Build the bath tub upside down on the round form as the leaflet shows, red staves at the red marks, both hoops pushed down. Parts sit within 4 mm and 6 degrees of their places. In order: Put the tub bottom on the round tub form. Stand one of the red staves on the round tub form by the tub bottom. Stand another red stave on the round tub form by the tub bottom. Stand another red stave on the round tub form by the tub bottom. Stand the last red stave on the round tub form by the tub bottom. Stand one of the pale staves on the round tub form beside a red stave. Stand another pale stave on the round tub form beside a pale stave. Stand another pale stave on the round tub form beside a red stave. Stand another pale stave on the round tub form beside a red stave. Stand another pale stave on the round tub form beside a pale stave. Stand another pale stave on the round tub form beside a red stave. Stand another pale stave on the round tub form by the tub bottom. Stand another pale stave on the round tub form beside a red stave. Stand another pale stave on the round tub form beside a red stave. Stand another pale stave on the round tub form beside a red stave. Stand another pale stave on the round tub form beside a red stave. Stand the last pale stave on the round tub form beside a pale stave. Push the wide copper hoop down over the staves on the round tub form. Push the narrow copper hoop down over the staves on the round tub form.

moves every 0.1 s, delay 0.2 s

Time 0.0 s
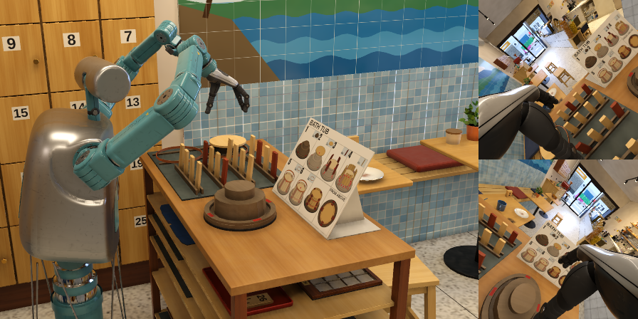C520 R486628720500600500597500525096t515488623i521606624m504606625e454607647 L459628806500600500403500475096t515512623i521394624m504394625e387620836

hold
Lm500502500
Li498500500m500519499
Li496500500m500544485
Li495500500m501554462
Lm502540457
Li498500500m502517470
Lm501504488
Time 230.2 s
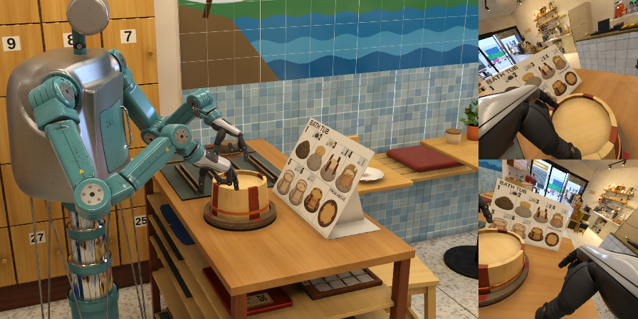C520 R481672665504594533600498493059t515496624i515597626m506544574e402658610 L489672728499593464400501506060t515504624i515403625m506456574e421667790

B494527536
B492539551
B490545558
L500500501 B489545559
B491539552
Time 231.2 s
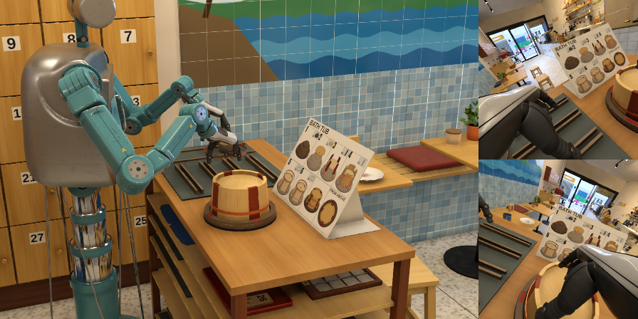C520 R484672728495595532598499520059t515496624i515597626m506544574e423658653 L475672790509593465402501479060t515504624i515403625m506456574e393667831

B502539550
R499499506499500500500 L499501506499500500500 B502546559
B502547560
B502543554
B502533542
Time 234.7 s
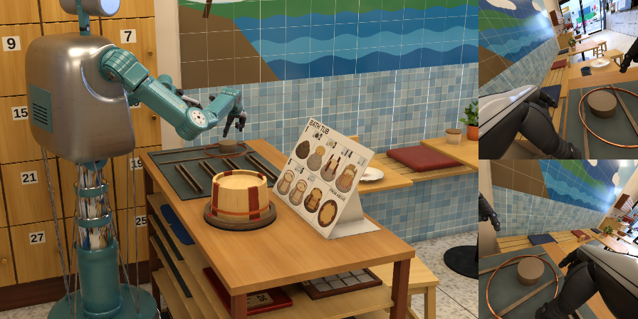C520 R491688858474594523565499576059t515496624i515597626m506544574e456652766 L452689893527594479436501423060t515504624i515403625m506456574e354662889

R507531501 L507531497
R502519500 L502518499
R500508501 L500507500
L500502500
hold
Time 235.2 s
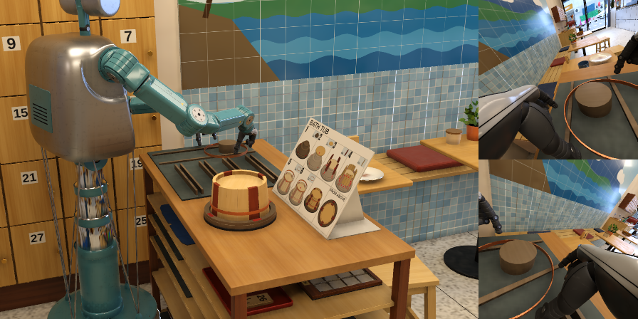C520 R502707859474594523562498579059t515496624i515597626m506544574e454652775 L462707890527594480439501421060t515504624i515403625m506456574e360662882

hold
hold
R500507500499499501500t500504501i500498500 L501507500t500496500i500503500
R499514500t500510501i500493500 L503513499t500491500i500509500
R497514502t500513500i500489500 L505513497t500487500i500512500
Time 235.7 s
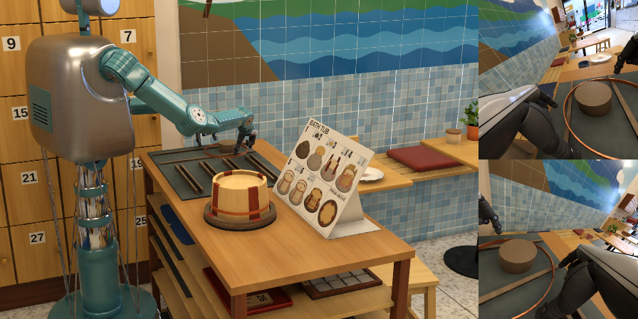C520 R502708859474594522562498579059t515496624i515597626m506544574e454653775 L462708890528594480439501421059t515504624i515403625m506456574e360662881

R496510503i500490500 L505509497t500497500i500503500e506496500
R497505503t500501500i500498500 L503505498t500493500i500507500m500500498
Rt501505500i501493500m500500497 Lt500496500i500504500m500500501
Rt501507500i501492500 Lt501496500m500501500
Rm500500497 Lt502492500i501507500m500500498
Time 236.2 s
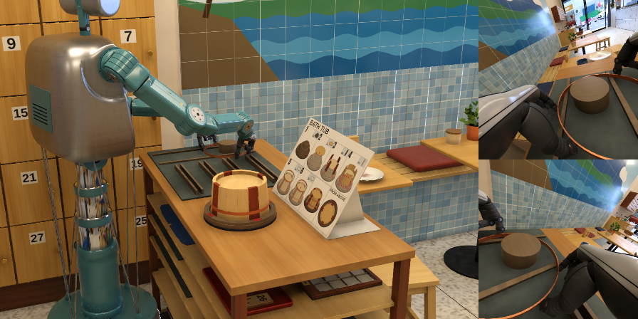C520 R500713860473594522561499579043t514507625i515586626m506544574e453653778 L464713889528594480439501421043t514493624i515414625m506456573e363661880

Rt501508500i501493500m500500497 Lt502491500i501508500m500500497
Rt501508499i501493499m500500497 L501500499t502491500i501508500m500500497
Rm500500497 Lt502491500i501508500m500500497
Rt502505500i501497500m500500497 Lt502493500i501505500m500500497
Rt502502500i501500500 Lt502495500i501502500m500500497
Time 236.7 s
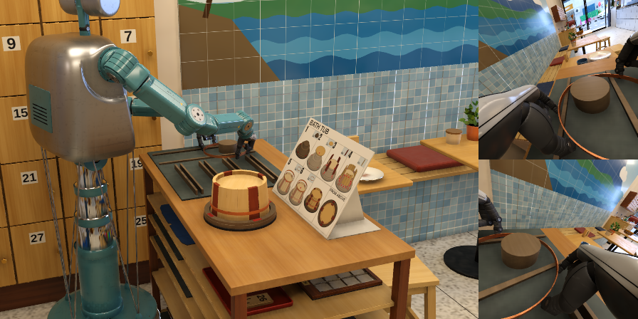C520 R501713860473594521561500579035t514512624i515580625m506544569e453653778 L464713889528594480439501421037t513490624i515419625m506456571e362661881

Rt502501500i501501500 Lt502497500i501500500
Rt502500500m500500502 Lt502498500
Rm500500503 Li501500500m500500501
R498499502i500501500m500500503 L501499499t502499500i501500500m500500503
R498495502t501499500m500500503 L501495499
R498490501 L502489499m500500503
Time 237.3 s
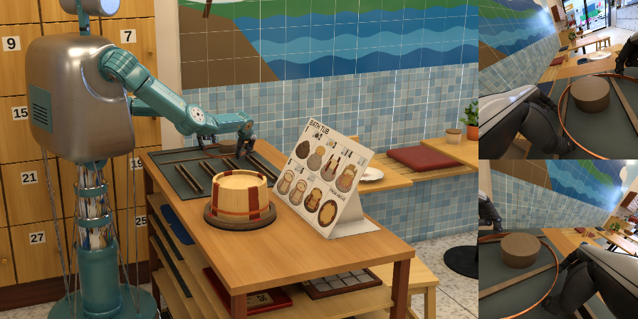C520 R501713860473594521561500579035t514513624i515581625m506544568e453653778 L464713889528594480439501421037t513489624i515419625m506456567e363661881

R498483501m500500502 L502482498t502500500i501500500
R498476501501500500500 L501476498
R498469501m500500501 L501469499m500500501
R497464500500501500500 L501464499500502499500
R493461497500505500500m500500501 L501460500500505499500m500500501
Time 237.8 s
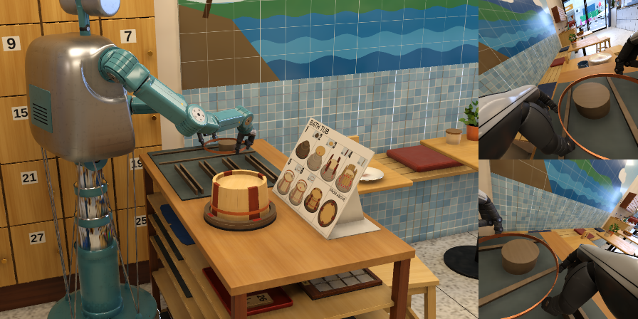C520 R500708860474594522562499579036t513512624i514582625m506544571e454653775 L464708889528594481439501421037t513489624i515418625m506457571e362660882

R488460493500509500500 L500460502500509500500e501490519
R481461489501513500500 L499461503500514500500e500487523
R477464487501516501500 L498464503499517500500
R479472489500515501500 L499471502499515500500
R483481492500511500500 L500480501500512500500
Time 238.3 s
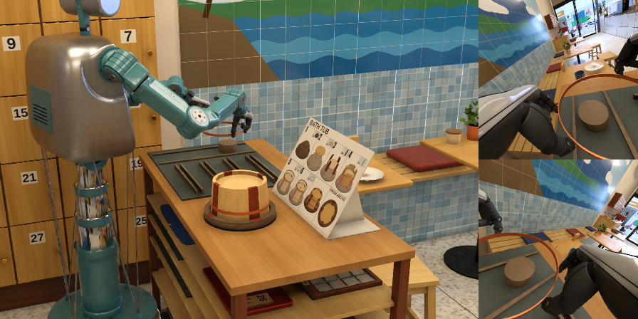C520 R496687857477594525571498570037t513511624i514582625m506544573e456652764 L464688890526594478430502428037t513489624i515418625m506457572e362657890

R490489496500506500500 L501489501500508500500
R495495498
R498498500500501501500 L500498498499501500500
L500499498
hold
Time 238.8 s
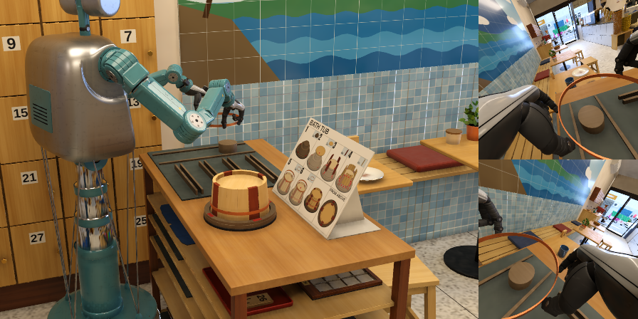C520 R489679853482594528582498557037t513511624i514582625m506544573e454654759 L463679891521594474419502442037t513489624i515418625m506457572e362652895

hold
B498497495
B494490481
B489481464
B485474450
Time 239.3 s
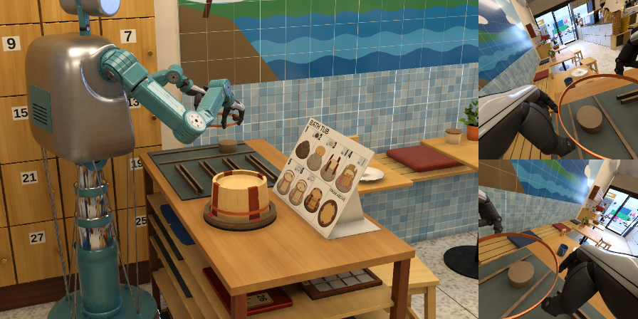C520 R490679851482594528583499556037t513511624i514582625m506544573e454654758 L464679889521594473418501443037t513489624i515418625m506457572e362652895

B482472444
B483473447
B487478457
B492487474
B497494488
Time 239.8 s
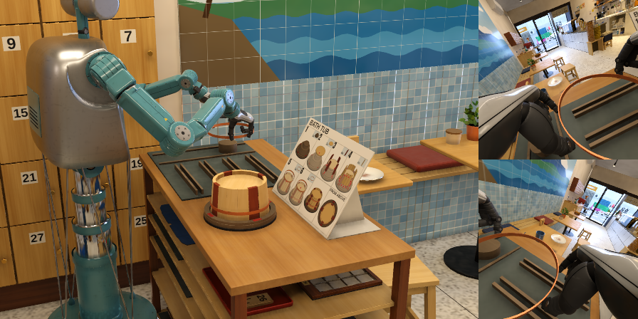C520 R498678807488594532592499539037t513511624i514582625m506544573e446654726 L480678849515594470409502459037t513489624i515418625m506457572e380652876

B498493485
B495484469
B492474453
B490469444
B490469444
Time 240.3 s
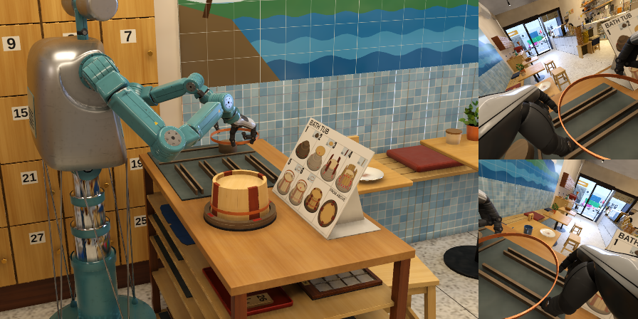C520 R500679787491594532595499530037t513511624i514582625m506544573e440654710 L486679831512594468405501468037t513489624i515418625m506457572e389652866

B492474453
B495483469
B497492486
B499493487
B499484473
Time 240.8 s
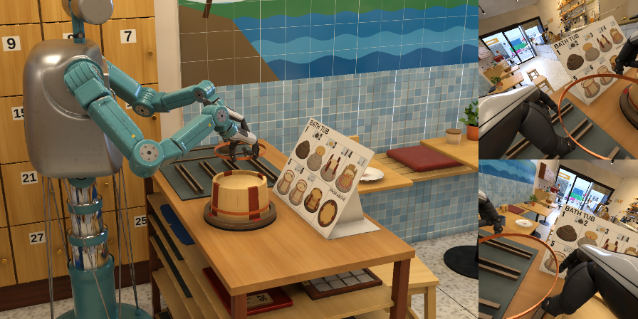C520 R501679747496594534599499514037t513511624i514582625m506544573e427654680 L494678793507594467401502484037t513489624i515418625m506457572e406652843

B498473456
B498466446
B497465445
B497471452
B498481467
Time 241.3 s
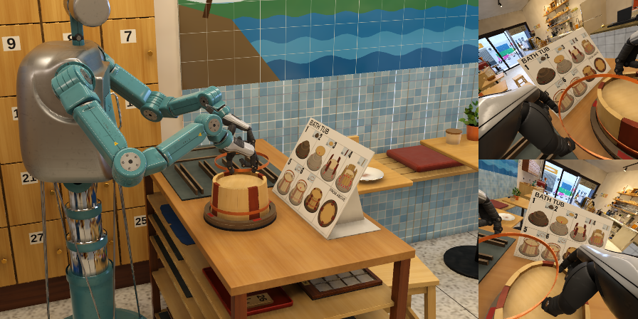C520 R498679713501594534600499499037t513511624i514582625m506544573e417654661 L499679759502594466400502499037t513489624i515418625m506457572e416652825

B500492486
hold
hold
hold
hold
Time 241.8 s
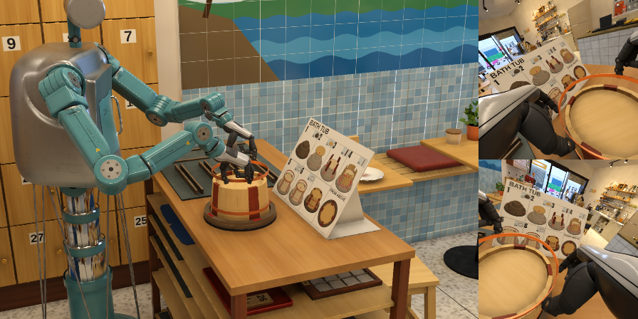C520 R495679696504594534600499491037t513511624i514582625m506544573e407654646 L499679742499594466400502507037t513489624i515418625m506457572e424652809

hold
hold
hold
hold
R500505498500498501500 L498506498500498501500
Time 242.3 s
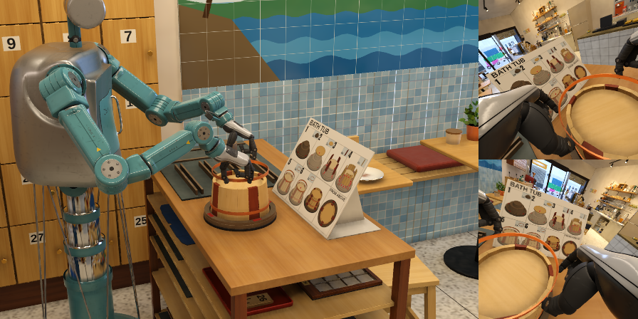C520 R495679696504594534600499491037t513511624i514582625m506544573e408654646 L499679742499594466400502507037t513489624i515418625m506457572e424652810

R501509497499497501500 L496511497499497501500
R501508498 L496509497
R500504500500499500500 L498504499
L500501499500500500500
R500500500
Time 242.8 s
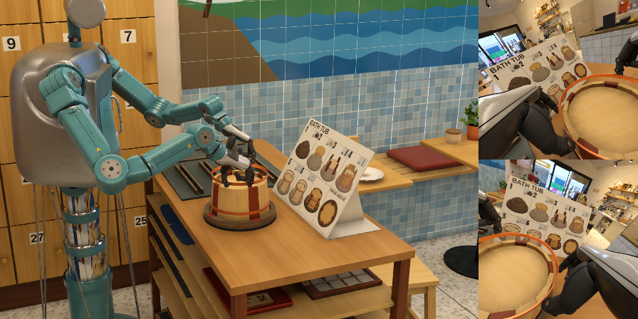C520 R495681695502594533600500494037t513511624i514582625m506544573e408654646 L498682741499594465400501504037t514489624i515418625m506457572e422654809

hold
hold
R500503501 L500503500
R500507501 L500507500
R500510500 L500510500
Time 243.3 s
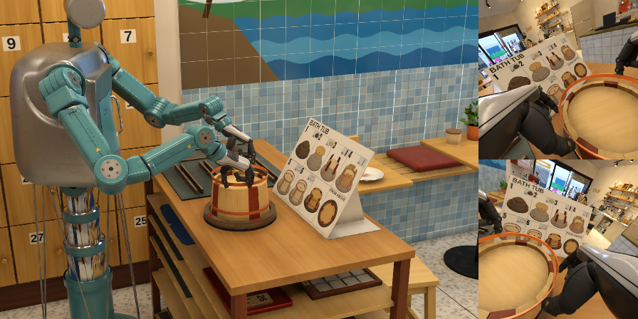C520 R495682695502594533600500494037t513511624i514582625m506544573e407654646 L498682741499594465400501504037t514489624i515418625m506457572e422654809

R500511500 L500511499
R500513500 L500514499
R500515501 L500515500
R500513501 L500513500
R499510501 L500509500
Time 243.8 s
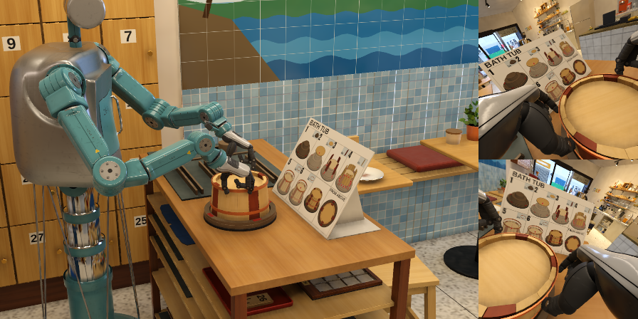C520 R495688694502594533600500494037t513511624i514582625m506544573e406656646 L498688741499594465400500505037t514489624i515418625m506457572e421656808

R499506501 L499506499
R500503501 L500503499
L500501500
hold
hold
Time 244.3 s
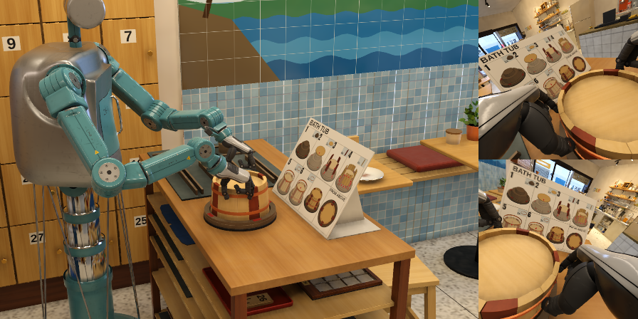C520 R495692695502594533600500494037t513511624i514582625m506544573e405657647 L498692741499594465400501504037t514489624i515418625m506457572e420657808

R500499496t502499501i501501501 L500500503t502501500i500499500m500500501
R500498492t502493501i501507501m500500501 L500499507t502506501i500493501
R499495489t501488500i500512500 L501495511t501512500i500487500m500500501
R499489489t500487500i500512500m500500501 L501489513t500513500i500488500m500500501
R497478489499500500500m500500501 L499477514501500500500
R494468491498500500500 L496467517502501500500i500497500
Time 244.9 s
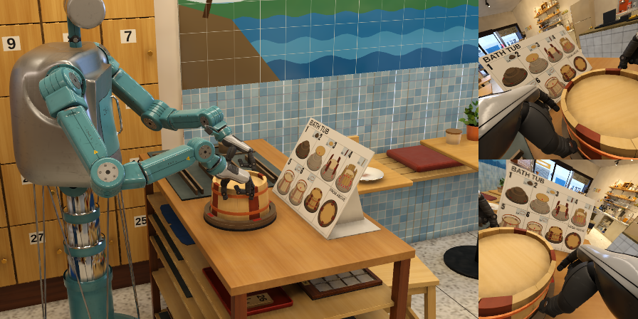C520 R495691692502594533600500494047t515505625i515589626m506544573e404656646 L498691744499594465400501504047t515495625i515410626m506457573e419657810

R488468492497498501500 L490467526504501500500
R481475493495497501500 L485474536505501500500
R477482493494496500500 L482482542506502500500e494494536
R475486493493496500500 L480487544507502501500
R474488493493495501500 L479489545508502501500
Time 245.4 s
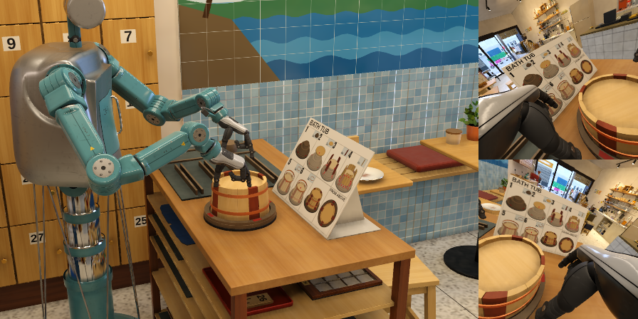C520 R490677687501596529600500496059t515496625i515597626m506544574e404651639 L494677756500595470400501505060t515504624i515403626m506457574e419655820

R474489494493495501500 L478490546508502500500
R474490494493495500500 L479490547508502500500
R474489494493496500500 L479490546508502500500
R474489493493496500500 L479489546508502500500
R475490494493495500500 L479489546508502500500
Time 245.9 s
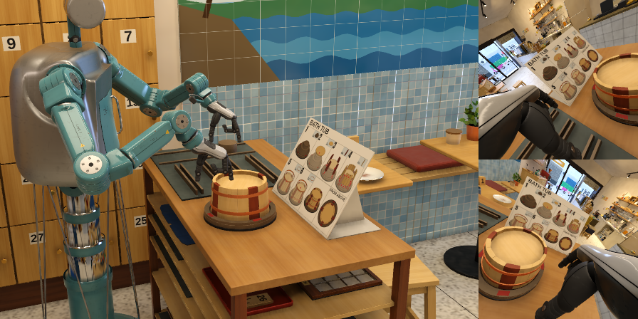C520 R477671684499598517600500504059t515496625i515597626m506544574e398647631 L484671778499598481400501509060t515504624i515403626m506457574e412651840

R475489494493495500500 L480490545508502500500
R476490494493496500500 L481491542507501500500
R481492495495497500500 L485492533505501500500
R487495497497498500500 L489494522504501501500
R494498498 L495497511
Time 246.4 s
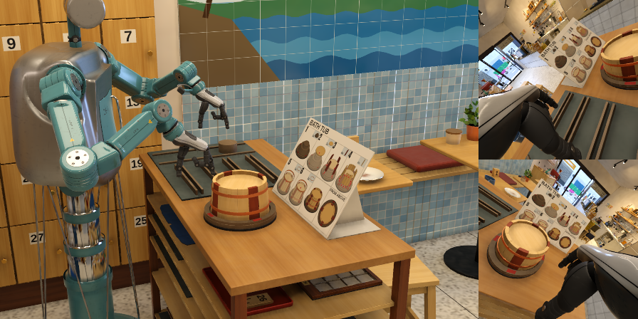C520 R464665680500600504599500512059t515496625i515597626m506544574e392641623 L473665802500600495401501512060t515504624i515403626m506457574e400643858

hold
L500500500500500500500
L500500500
hold
hold
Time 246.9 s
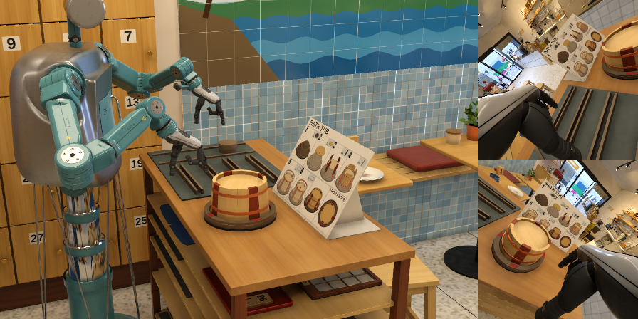C520 R459664678500600500599500514059t515496625i515597626m506544574e390639621 L469663811500600500401500513060t515504624i515403626m506457574e397640863

hold
hold
hold
hold
hold
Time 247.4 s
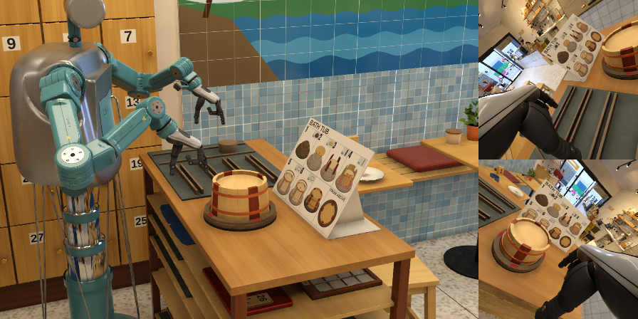C520 R459664678500600500599500514059t515496625i515597626m506544574e390639622 L469663811500600500401500513060t515504624i515403626m506457574e397640863

hold
hold
hold
hold
hold
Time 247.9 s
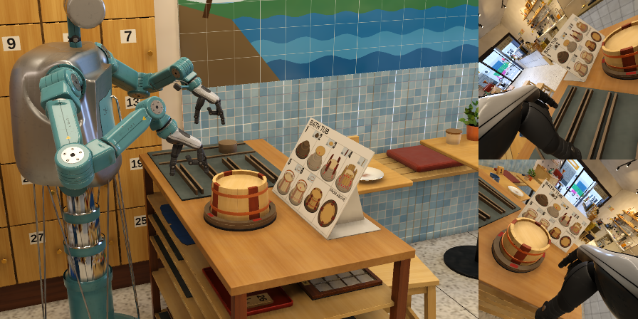C520 R459664678500600500599500514059t515496625i515597626m506544574e390639622 L469663811500600500401500513060t515504624i515403626m506457574e397640863

done
